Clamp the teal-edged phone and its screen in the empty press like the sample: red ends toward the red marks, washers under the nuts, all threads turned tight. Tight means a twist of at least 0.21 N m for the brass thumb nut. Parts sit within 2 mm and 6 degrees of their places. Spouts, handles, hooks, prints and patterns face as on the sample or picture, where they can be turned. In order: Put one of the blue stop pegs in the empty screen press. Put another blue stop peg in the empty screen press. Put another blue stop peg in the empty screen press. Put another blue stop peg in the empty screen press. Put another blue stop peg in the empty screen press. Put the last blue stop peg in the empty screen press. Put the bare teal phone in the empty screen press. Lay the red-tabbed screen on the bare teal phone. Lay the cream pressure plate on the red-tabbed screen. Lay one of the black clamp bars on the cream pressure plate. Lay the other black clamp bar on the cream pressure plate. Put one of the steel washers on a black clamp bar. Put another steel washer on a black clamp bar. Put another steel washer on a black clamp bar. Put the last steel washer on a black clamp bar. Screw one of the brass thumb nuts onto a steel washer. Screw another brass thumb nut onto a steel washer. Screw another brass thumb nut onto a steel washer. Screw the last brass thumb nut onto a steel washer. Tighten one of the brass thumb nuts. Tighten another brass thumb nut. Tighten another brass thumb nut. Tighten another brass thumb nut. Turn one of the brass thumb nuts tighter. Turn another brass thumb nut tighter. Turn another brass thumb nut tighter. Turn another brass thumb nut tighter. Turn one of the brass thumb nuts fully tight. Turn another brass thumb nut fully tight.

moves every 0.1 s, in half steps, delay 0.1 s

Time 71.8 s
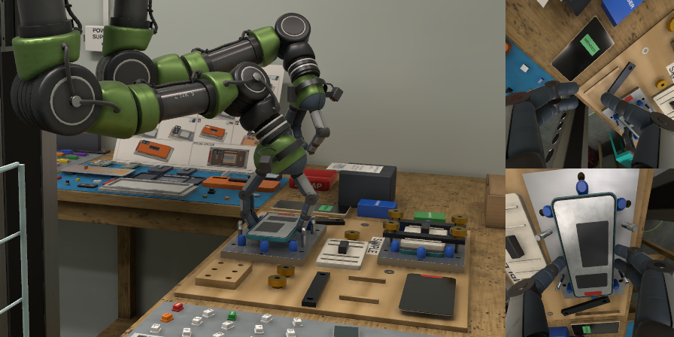C512 R513594588499600500403499526068t500457645i512542647m488542647e431536536 L528573647500600500547500412028t500523629i512478630m488478630e441536632

hold
hold
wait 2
Rt500507500i500494500m500494500
Rt500499500i500500501m500500501
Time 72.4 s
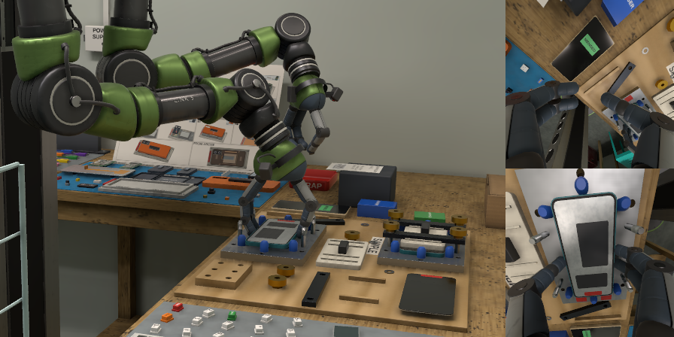C512 R513596588499600500403499526068t500457645i512542647m488542647e431536536 L528573647500600500547500412028t500523629i512478630m488478630e441536632

Rt500499500i500502500m500502500
R498496500t500497500i500503500m500503500
R500494500t500497500i500504500m500504500
R498490500t500495500i500504500m500504500
R498486498
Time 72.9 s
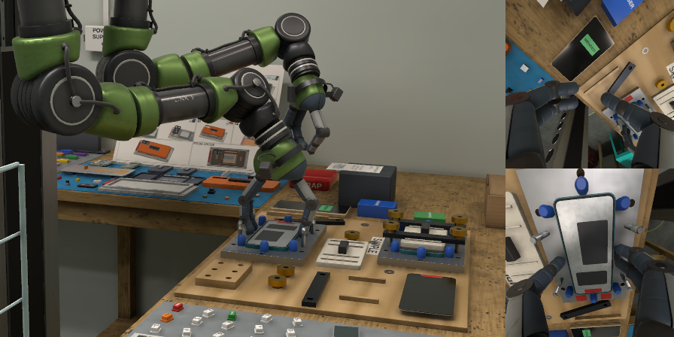C512 R513596588499600500403499526075t500454645i512546647m488546647e431536536 L528573647500600500547500412028t500523629i512478630m488478630e441536632

R498480498t500498500
R503462493
R510446484
R530446463
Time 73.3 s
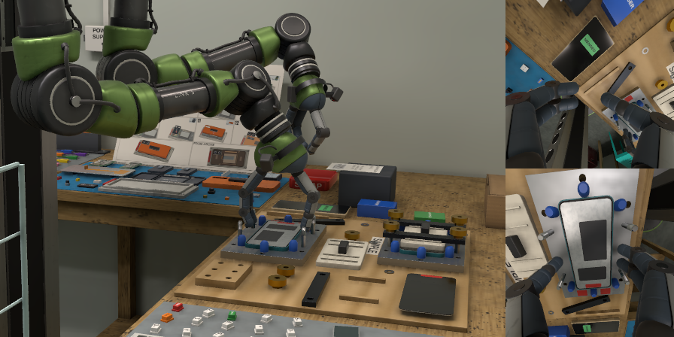C512 R514591588499600500403499526080t500451645i512548647m488548647e431536536 L528573647500600500547500412028t500523629i512478630m488478630e441536632

R551458439
R569478416
R580494404
R584504395
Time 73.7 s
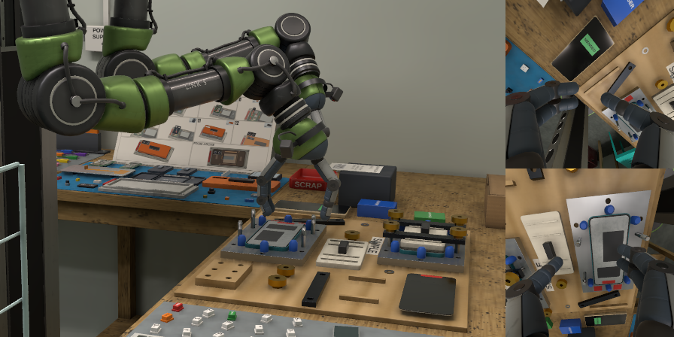C512 R523585578498600501403498526080t500451645i512548647m488548647e433536536 L528573647500600500547500412028t500523629i512478630m488478630e441536632

R586508395
R586508395
R586508395
R588508394
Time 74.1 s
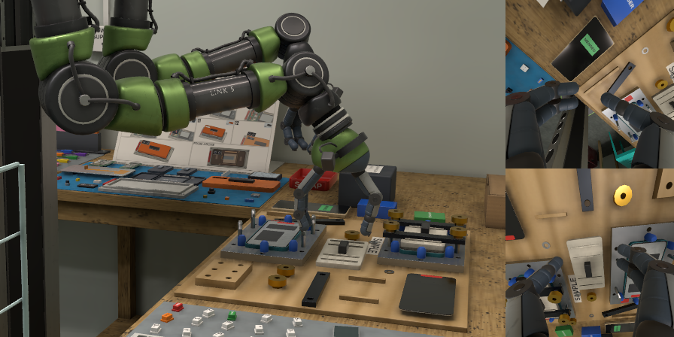C512 R538587560498600501403498526080t500451645i512548647m488548647e439535536 L528573647500600500547500412028t500523629i512478630m488478630e441536632

R586508395
R586508395
R586508395
R583510399
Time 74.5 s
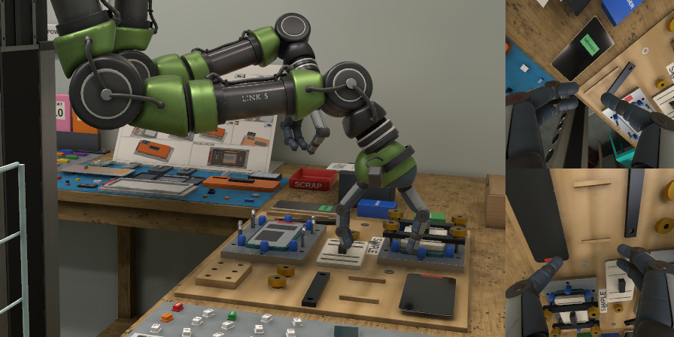C512 R553588543498600501403498526080t500451645i512548647m488548647e450533534 L528573647500600500547500412028t500523629i512478630m488478630e441536632

R576514409
R556518430
R535518454
R517514477
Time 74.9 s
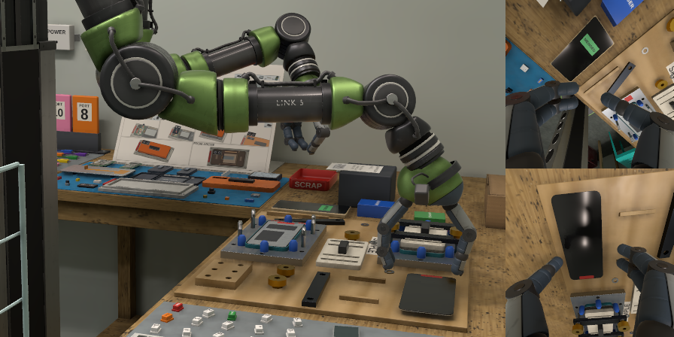C512 R565591528498600501403498526080t500451645i512548647m488548647e462528531 L528573647500600500547500412028t500523629i512478630m488478630e441536632

hold
hold
R498498498
hold
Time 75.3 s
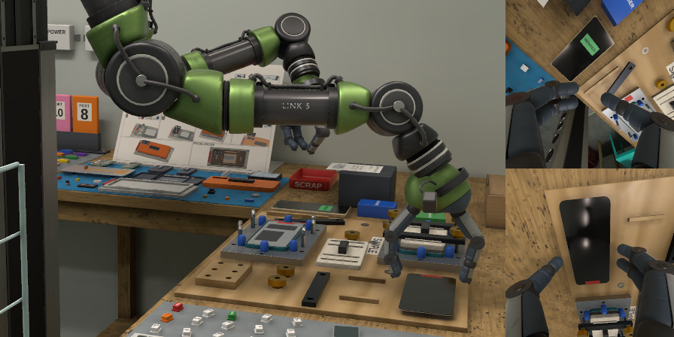C512 R567593527499600500403499526080t500451645i512548647m488548647e464527530 L528573647500600500547500412028t500523629i512478630m488478630e441536632

hold
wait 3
R498508500
R498518500
R498530498
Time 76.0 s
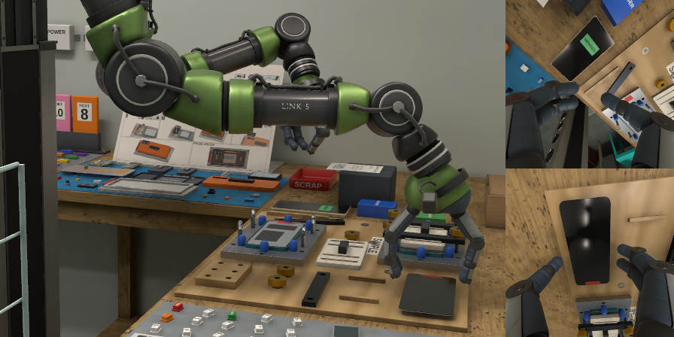C512 R567593526499600500403499526080t500451645i512548647m488548647e464527530 L528573647500600500547500412028t500523629i512478630m488478630e441536632

R498534498
R498530498
R498522500
R498512500
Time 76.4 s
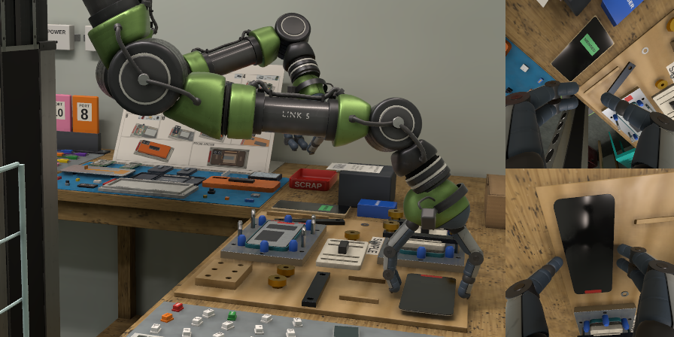C512 R567599526498600500403498526080t500451645i512548647m488548647e465527530 L528573647500600500547500412028t500523629i512478630m488478630e441536632

hold
hold
Rt500505500i500497499m500497499
Ri500496499m500496499
Rt500505500i500495500m500496500
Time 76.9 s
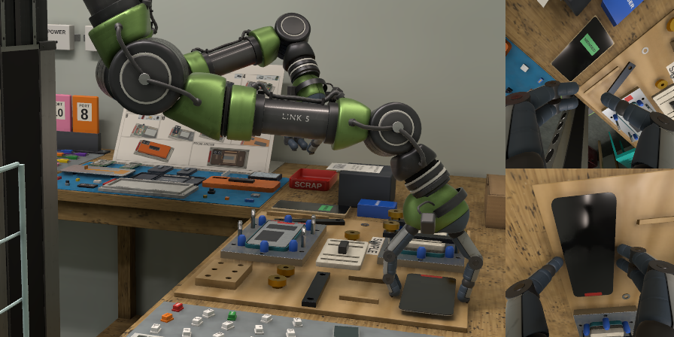C512 R567600526499600500403499526079t500451645i512547647m488547647e465527530 L528573647500600500547500412028t500523629i512478630m488478630e441536632

Rt500505500i500495500m500495500
Rt500505500i500494500m500495500
Rt500501500i500499500m500495500
Rt500502500i500499500m500499500
Rt500504500i500498500m500499500
hold
Rm500498500
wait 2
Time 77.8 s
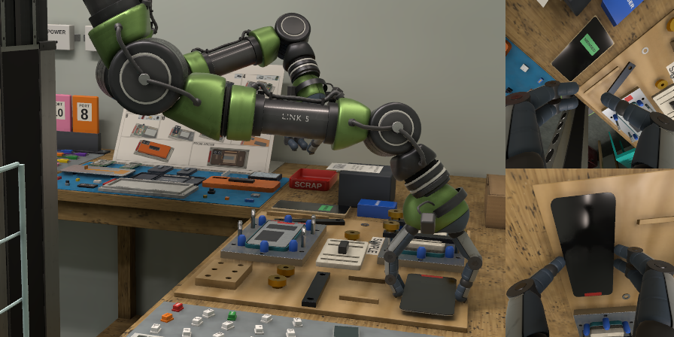C512 R567600526499600500403499526071t500455645i512543646m488543646e465527530 L528573647500600500547500412028t500523629i512478630m488478630e441536632

R496490501
R492482503
R481472519
R464470540
R442470568
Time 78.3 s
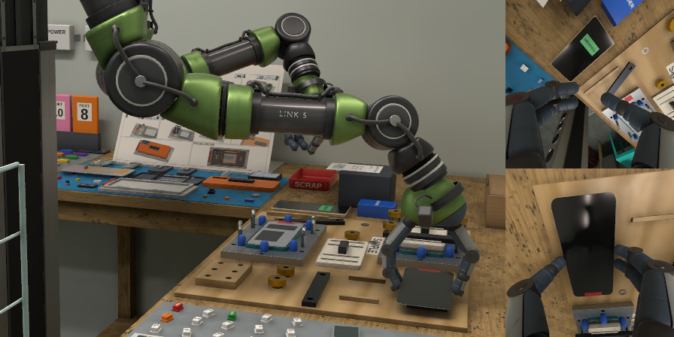C512 R565597528499600500403499526070t500456645i512543646m488543647e464528530 L528573647500600500547500412028t500523629i512478630m488478630e441536632

R425470587
R413470599
R409470604
R407470604
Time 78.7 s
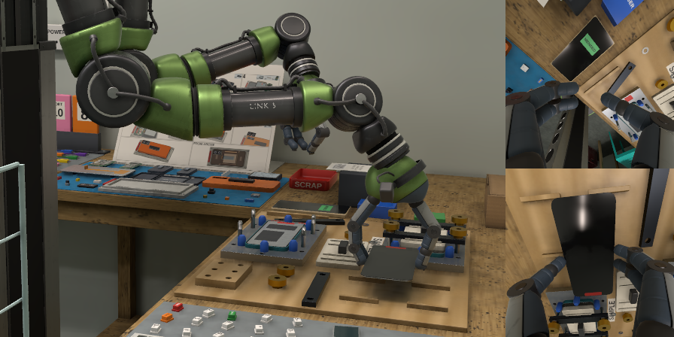C512 R553592543499600500403499526070t500456645i512543646m488543647e452532533 L528573647500600500547500412028t500523629i512478630m488478630e441536632

R407470604
R407472604
R407472604
R409470604
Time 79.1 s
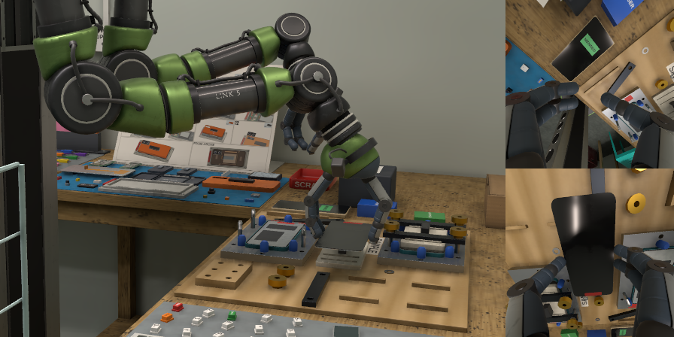C512 R539588558499600500403499526070t500456645i512543646m488543647e441535535 L528573647500600500547500412028t500523629i512478630m488478630e441536632

R409472604
R409476604
R413484599
R426512583
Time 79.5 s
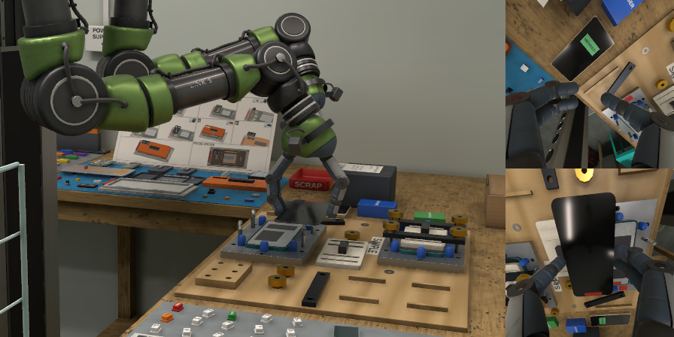C512 R524583576499600500403499526070t500456645i512543646m488543647e434536536 L528573647500600500547500412028t500523629i512478630m488478630e441536632

R443538562
R465552536
R483548517
R493532505
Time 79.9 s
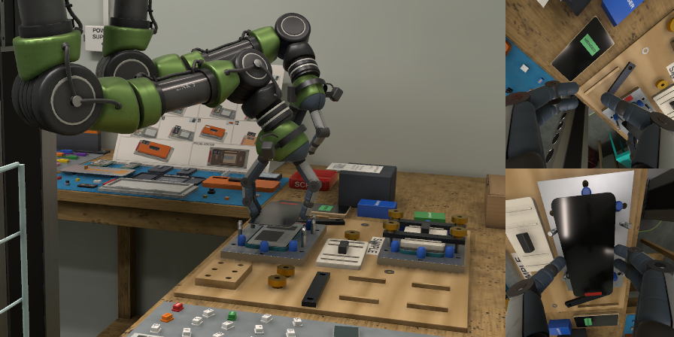C512 R514589588499600500403499526070t500456645i512543646m488543647e432536537 L528573647500600500547500412028t500523629i512478630m488478630e441536632

hold
hold
hold
hold
hold
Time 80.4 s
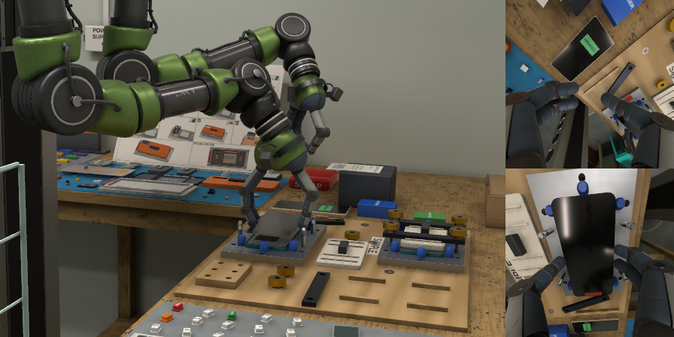C512 R514592589499600500403499526070t500456645i512543646m488543647e432536537 L528573647500600500547500412028t500523629i512478630m488478630e441536632

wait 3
R498504498
R496510499
R496516499
R498516498
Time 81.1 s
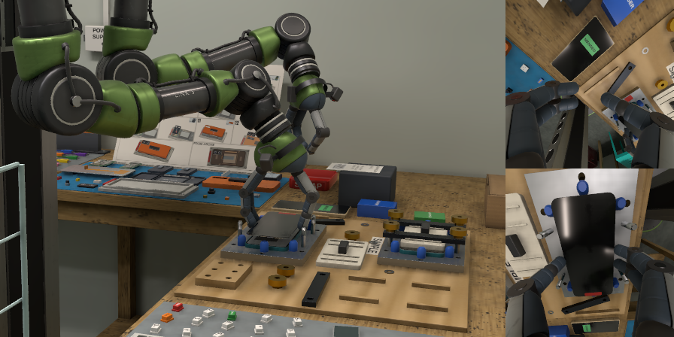C512 R514593588499600500403499526070t500456645i512543646m488543647e432536537 L528573647500600500547500412028t500523629i512478630m488478630e441536632

R498516498
R498514498
hold
hold
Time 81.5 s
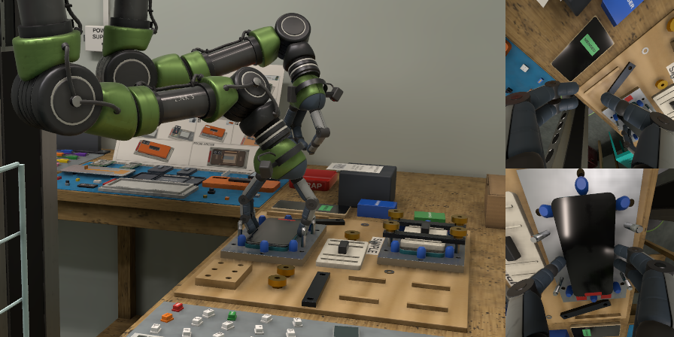C512 R513596588499600500403499526070t500456645i512543646m488543647e432536537 L528573647500600500547500412028t500523629i512478630m488478630e441536632

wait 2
Rt500502500i500499500m500499500
Rt500499500i500500501m500500501
R500496500t500498500i500502500m500502500
Rt500497500i500503500m500503500
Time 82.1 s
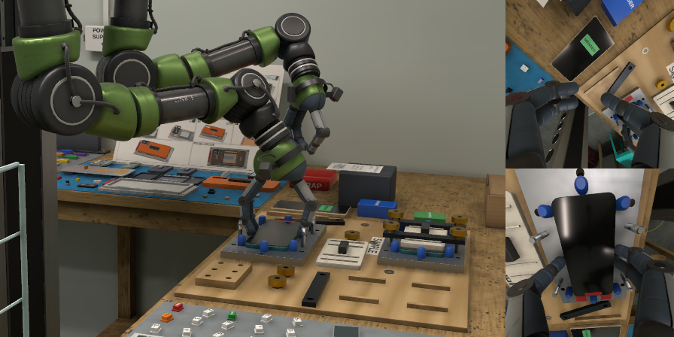C512 R513596588499600500403499526072t500455645i512543647m488543647e432536536 L528573647500600500547500412028t500523629i512478630m488478630e441536632

R498494498t500496500i500504500m500504500
R498492498i500504500m500504500
R498492498
R498492498
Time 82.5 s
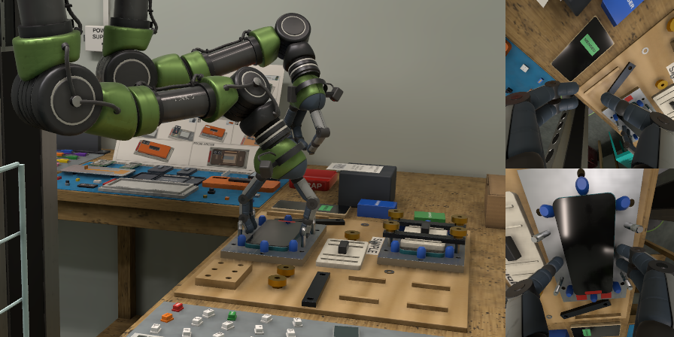C512 R514595588499600500403499526079t500451645i512547647m488547647e432536537 L528573647500600500547500412028t500523629i512478630m488478630e441536632

R498488498
R498480498t500505500i500496500m500496500
R505478495t500512500i500488500m500489500
R515478492t500512500m500489500
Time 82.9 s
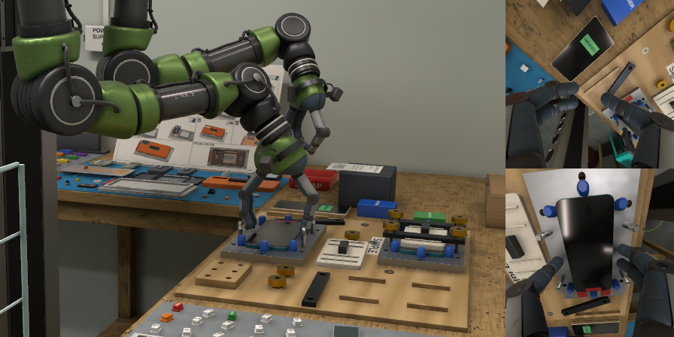C512 R514593588499600500403499526077t500453645i512546647m488547647e431536536 L528573647500600500547500412028t500523629i512478630m488478630e441536632

R532480485500500498500t500512500i500488500m500488500
R545478477t500512500i500488500m500488500
R558478470500498498500t500512500i500488500m500488500
R565478465t500512500i500488500m500487500
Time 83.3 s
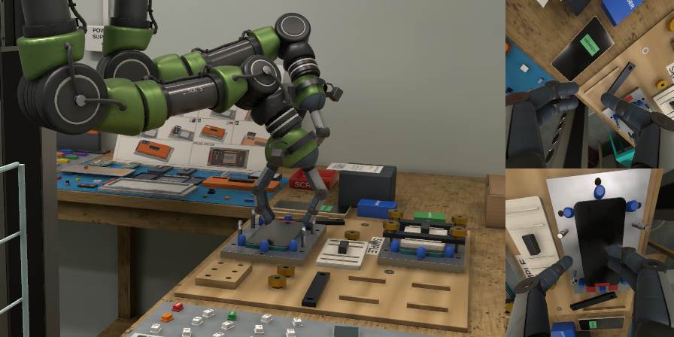C512 R519590586499600500403499526047t500468645i512532647m488532647e433536537 L528573647500600500547500412028t500523629i512478630m488478630e441536632

R571478462t500505500i500496500m500495500
R571480462500496500500t500503499i500497499m500497499
R569486464500496498500t500503500i500496500m500496500
R563494465i500497499m500497499
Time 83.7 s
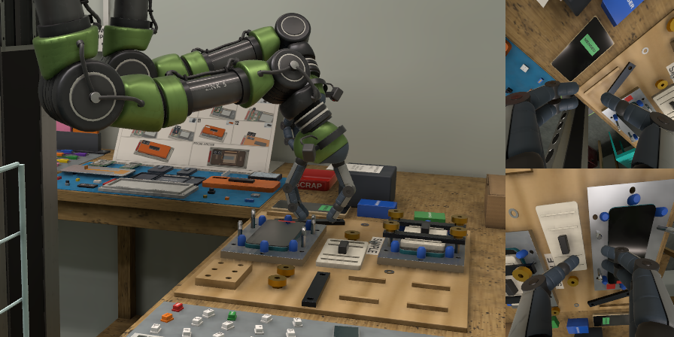C512 R531586580499600500403499524031t500476645i512524647m488524647e440535539 L528573647500600500547500412028t500523629i512478630m488478630e441536632

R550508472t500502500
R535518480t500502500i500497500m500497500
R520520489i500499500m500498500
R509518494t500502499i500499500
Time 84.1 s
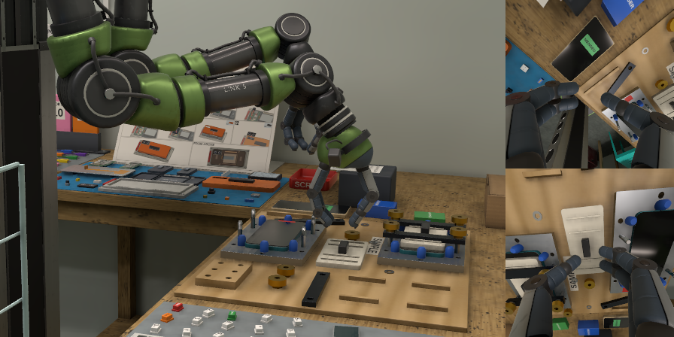C512 R540588575500600500403500523025t500479645i512521646m488521646e445533541 L528573647500600500547500412028t500523629i512478630m488478630e441536632

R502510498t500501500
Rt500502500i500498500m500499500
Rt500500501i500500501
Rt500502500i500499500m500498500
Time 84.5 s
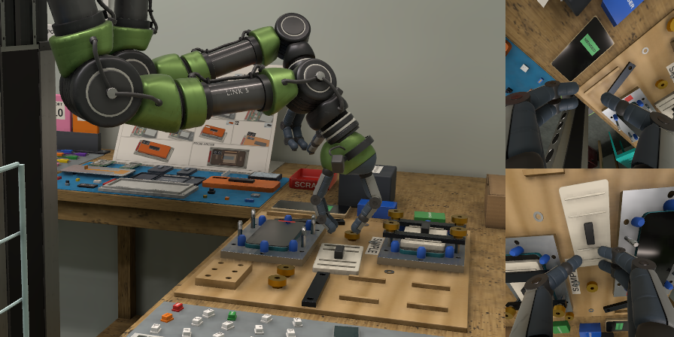C512 R541590575500600500403500523022t500481645i512520646m488519646e446533541 L528573647500600500547500412028t500523629i512478630m488478630e441536632

Rt500499500m500500501
Ri500499500
hold
hold
Rm500500499
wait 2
R495506493500496500500
R492514487500494500500
R489526484500492500500
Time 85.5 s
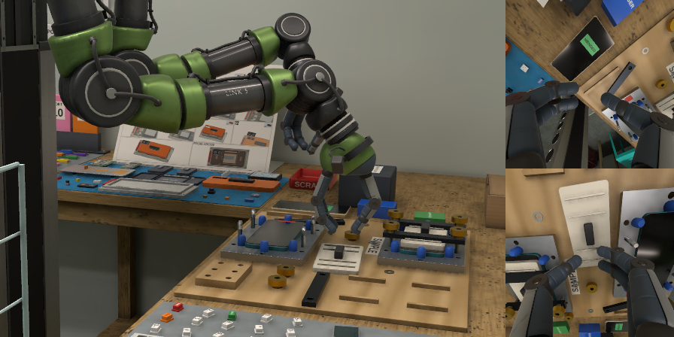C512 R541590575500600500403500522023t500480645i512519647m488519646e446533541 L528573647500600500547500412028t500523629i512478630m488478630e441536632

R489532482500492500500
R490532487
R495526493t500503500i500496500m500497500
R498516498t500504500i500495500m500496500
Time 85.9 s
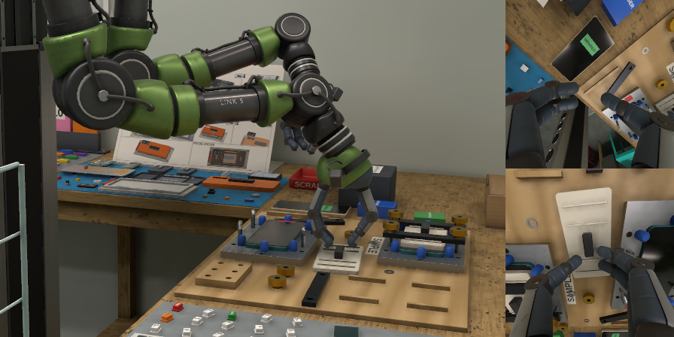C512 R539596572500600500402500518023t500480645i512519647m488519646e444534539 L528573647500600500547500412028t500523629i512478630m488478630e441536632

R498510498t500504500i500495500
Rt500504500i500495500m500496500
Rt500504500i500495500m500496500
Rt500499500i500495500
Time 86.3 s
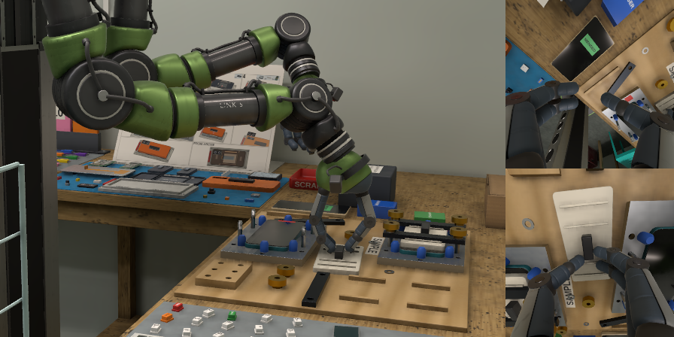C512 R539597572500600500402500518014t500484645i512513647m488515646e444534539 L528573647500600500547500412028t500523629i512478630m488478630e441536632

Rt500499500i500499500m500496501
Rm500496501
hold
R498496498m500495500
R498484498m500495500
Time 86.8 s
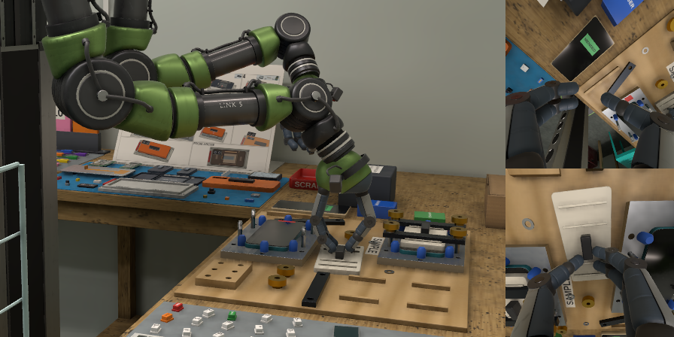C512 R539597572500600500402500518013t500483646i512512647m488512647e444534539 L528573647500600500547500412028t500523629i512478630m488478630e441536632

R498462498m500495500
R498434500t500502499i500497499m500499499
R491422506t500508498i500493498m500496498
R478426514500502500500t500512495i500490496m500493496
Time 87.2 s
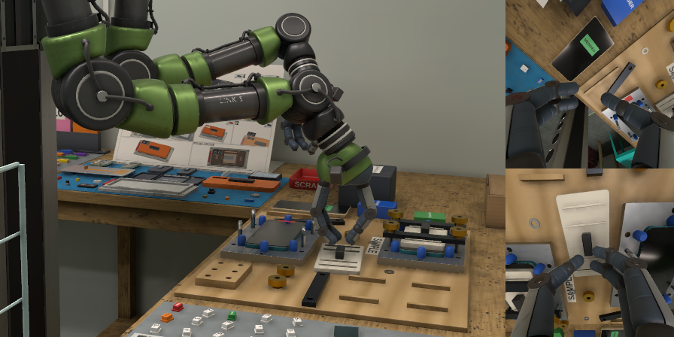C512 R539592572500600500402500518009t500483645i512512647m488506647e443534539 L528573647500600500547500412028t500523629i512478630m488478630e441536632

R454446526t500504501i500496501m500498501
R428470542500506500500t500501502i500498502
R407488554500508500500t500499503i500499502
R397496561500508500500t500503501
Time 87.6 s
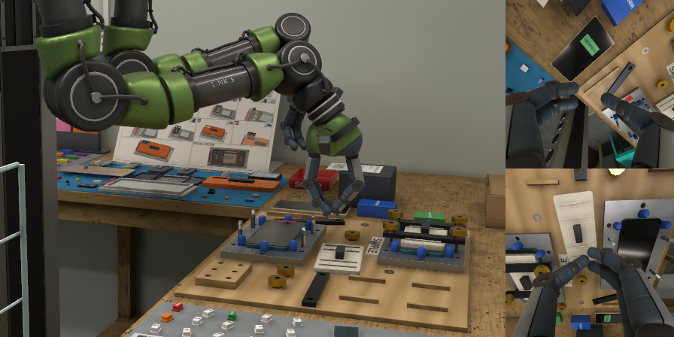C512 R533582576500600500402500520000t500490645i512506646m488504646e440535538 L528573647500600500547500412028t500523629i512478630m488478630e441536632

R402506558500508500500t500505500
R419518548t500504498i500496498m500497498
R445528533500504502500t500508496i500493497m500493497
R468534517t500510495i500491496m500491496
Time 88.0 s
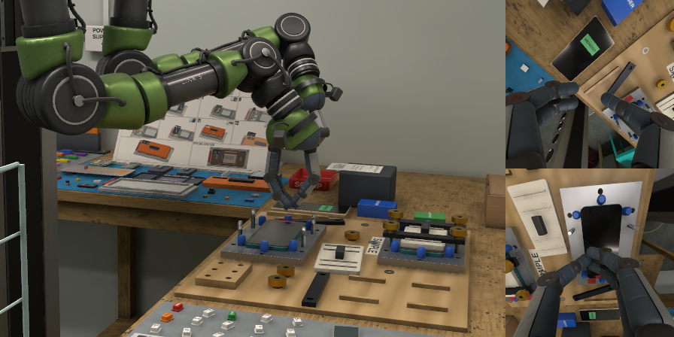C512 R517583586501600500403501524000t500493646i512504647m488504647e432536537 L528573647500600500547500412028t500523629i512478630m488478630e441536632

R485530508t500505498i500496498m500495498
Rt500501500i500499500m500499500
hold
hold
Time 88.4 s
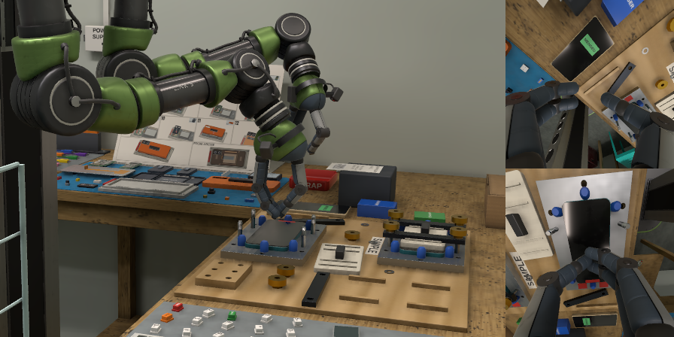C512 R513588588500600500403500525000t500494645i512502646m488502646e431536536 L528573647500600500547500412028t500523629i512478630m488478630e441536632

Rt500501499i500499499m500499499
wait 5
Rt500501500i500499500m500500499
R498496498500500498500t500497500i500504500m500504500
Rt500493501i500509501m500509501
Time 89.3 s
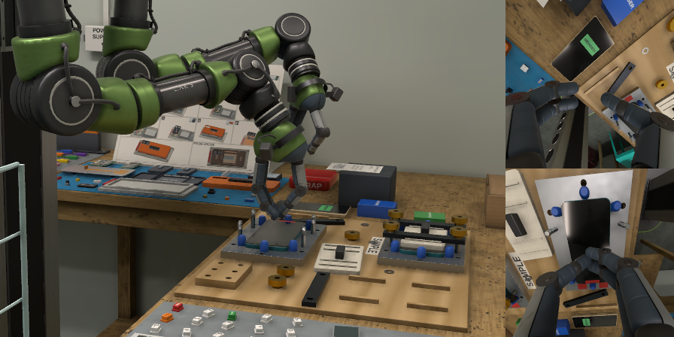C512 R513588588500600500403500525000t500494644i512503646m488503646e431536536 L528573647500600500547500412028t500523629i512478630m488478630e441536632

Rt500492501i500511501m500510501
Rm500508501
R498496500
R498488500i500502500
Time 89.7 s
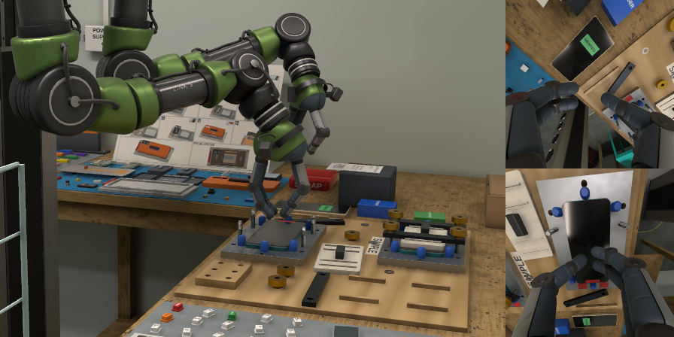C512 R513588588500600500403500525007t500487645i512511647m488511646e431536536 L528573647500600500547500412028t500523629i512478630m488478630e441536632

R498480498t500496500i500503500m500504500
R505472493t500494500i500505500m500506500
R514470484t500495500m500505500
R537480468500498500500
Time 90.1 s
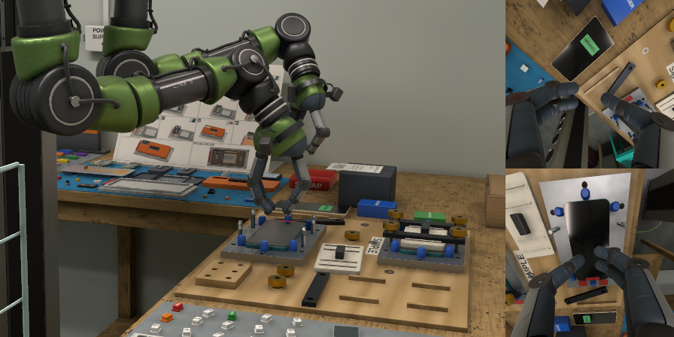C512 R514586588500600500403500525014t500484646i512515647m488515647e431536536 L528573647500600500547500412028t500523629i512478630m488478630e441536632

R559496450500494500500
R579512435500492500500
R587522427500492500500
R585526425500492498500
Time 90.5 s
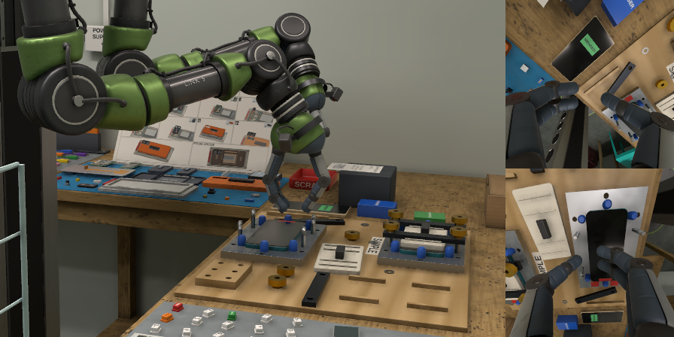C512 R522584581500600500403500522022t500480646i512519647m488519647e434536537 L528573647500600500547500412028t500523629i512478630m488478630e441536632

R578526433500492498500
R558524448
R539518465
R519512481
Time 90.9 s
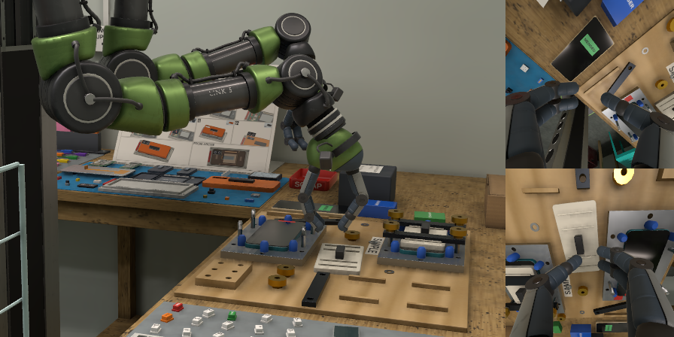C512 R536588570500600500402500518022t500480646i512519647m488519647e440535537 L528573647500600500547500412028t500523629i512478630m488478630e441536632

hold
hold
hold
hold
hold
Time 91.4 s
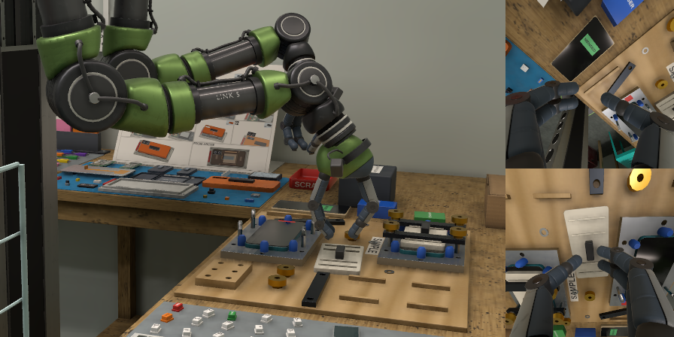C512 R539590568500600500402500518022t500480646i512519647m488519647e442535537 L528573647500600500547500412028t500523629i512478630m488478630e441536632

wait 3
R498506498502498500500
R498516500
R498528500
R496534501
R498530498
